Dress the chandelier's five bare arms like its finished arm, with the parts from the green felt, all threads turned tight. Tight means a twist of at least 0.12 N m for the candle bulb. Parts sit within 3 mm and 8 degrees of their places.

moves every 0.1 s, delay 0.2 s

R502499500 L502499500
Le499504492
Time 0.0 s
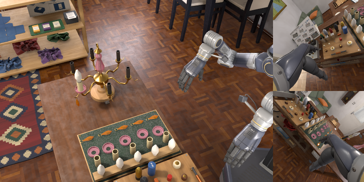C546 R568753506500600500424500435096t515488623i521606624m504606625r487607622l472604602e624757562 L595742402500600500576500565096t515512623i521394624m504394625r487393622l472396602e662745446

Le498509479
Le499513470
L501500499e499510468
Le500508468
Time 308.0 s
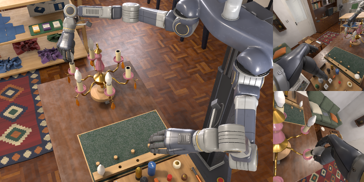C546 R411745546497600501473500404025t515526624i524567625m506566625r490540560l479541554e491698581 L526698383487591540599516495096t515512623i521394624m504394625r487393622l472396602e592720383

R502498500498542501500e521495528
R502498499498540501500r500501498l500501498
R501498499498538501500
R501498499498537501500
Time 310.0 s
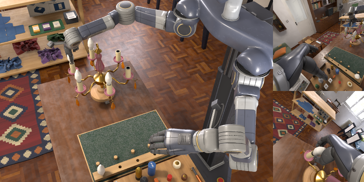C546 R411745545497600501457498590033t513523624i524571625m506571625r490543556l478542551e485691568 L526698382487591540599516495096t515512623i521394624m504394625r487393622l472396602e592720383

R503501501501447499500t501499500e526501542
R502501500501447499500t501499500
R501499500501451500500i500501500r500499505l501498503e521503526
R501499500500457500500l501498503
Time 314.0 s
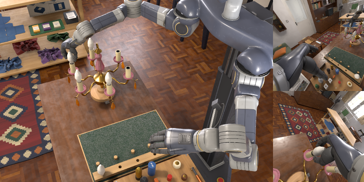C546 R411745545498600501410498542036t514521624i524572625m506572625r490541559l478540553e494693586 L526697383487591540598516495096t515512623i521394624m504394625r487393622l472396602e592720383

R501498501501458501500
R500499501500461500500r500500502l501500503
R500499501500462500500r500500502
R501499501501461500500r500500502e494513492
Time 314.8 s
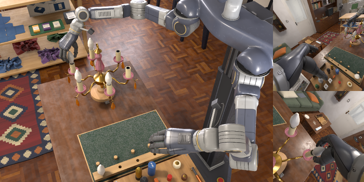C546 R411745546498600501435499424033t515522624i524571625m506570625r490540565l479539559e501701594 L526698383487591540599516495096t515512623i521394624m504394625r487393622l472396602e592720383

R502498499501473500500t500503500i500501500m501500500
R502498500501485500500t500505499i500498499m500498499l500500499
Rt501515496i499494498m500494497r500500497l500500497
Rt501522494i499489498m499489496l501500497
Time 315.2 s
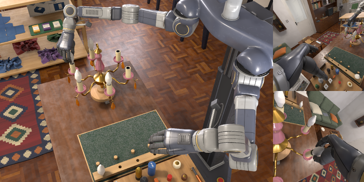C546 R411745545498600500479500402030t516524624i524569625m507568625r490540566l479539560e491700580 L526698383487591540599516495096t515512623i521394624m504394625r487393622l472396602e592720383

Ri499490498r500500497
Rt500517495i499491498m500491497r500500497l501501498
Rt500514496i499493498m500492497l500500498
Rr500500497l500500498
R502497500t500515496r499500497l500500498
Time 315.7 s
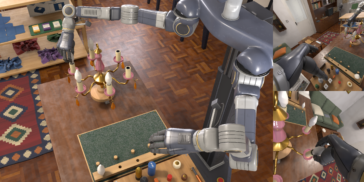C546 R411745546498600501481500402026t516526624i524567625m506566625r491540562l479540556e490699578 L526698383487591540599516495096t515512623i521394624m504394625r487393622l472396602e592720383

Rl500501498
Rt500516496m500492498r500501497l500501498
Rt500517495r500501498l500501498
Rt500516496
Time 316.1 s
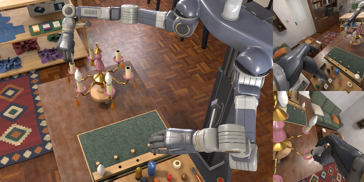C546 R411745545498600501481500402026t516525624i524567625m506566625r490540559l479540553e490699578 L526698383487591540599516495096t515512623i521394624m504394625r487393622l472396602e592720383

R502497500500502501500r500501499l500501499
R502497500500509501500t500518495i499491498m499491496e507501513
R502497500500520500500t501521494m499490496r500501499
R502497501499533500500t501522493i498490497m499489495r499501499
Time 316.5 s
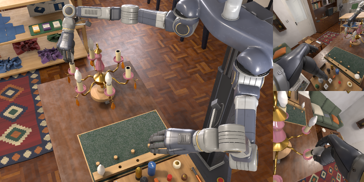C546 R411745546497600501480500402026t516525624i524567625m507566625r490541557l478541551e490700579 L526698383487591540599516495096t515512623i521394624m504394625r487393622l472396602e592720383

R502497501498541501500m500489496e524503532
R502497500498542501500
R501497500499540501500r500501500
R501497499499539501500
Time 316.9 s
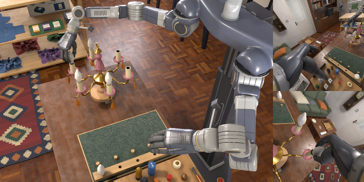C546 R411745546498600501439499421026t515526624i524567625m506566625r490542556l478542551e499702592 L526698383487591540599516495096t515512623i521394624m504394625r487393622l472396602e592720383

R501497499498539501500
R501497500498539500500
R501497500498540500500
R501497500499543501500
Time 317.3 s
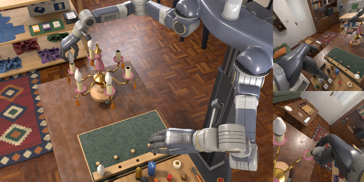C546 R411745546497600501405497470026t515526624i524567625m507566625r490543556l478542551e503696597 L526698383487591540599516495096t515512623i521394624m504394625r487393622l472396602e592720383

R501497500499546501500e477489473
R501497500498550500500
R501497500498553500500e471496455
R501497500499554500500
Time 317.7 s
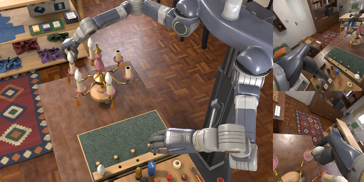C546 R411745546497600500406497534026t515526624i524567625m507566625r490543556l478542551e497692590 L526698383487591540599516495096t515512623i521394624m504394625r487393622l472396602e592720383

R501497500500553500500t503518495i499492498m499491496
R501497500500542500500t502507499i500497500m500496499e483500452
R502497500499526500500t501500500i500501500m500501500
R502497500500506500500t501498500i500502500m500502500
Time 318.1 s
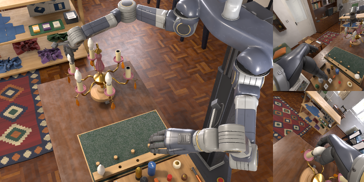C546 R411746545497600500459499591026t513525624i523566625m506566625r490543556l478542551e486692570 L526698383487591540599516495096t515512623i521394624m504394625r487393622l472396602e592720383

R502498500500488500500t501498500i500503500m500503500
R502499501501469499500t501496500i500504500m500503500
R502500501501454499500e518498546
R502501501501448499500t500498500i500501500m500503500r500499501l500500501
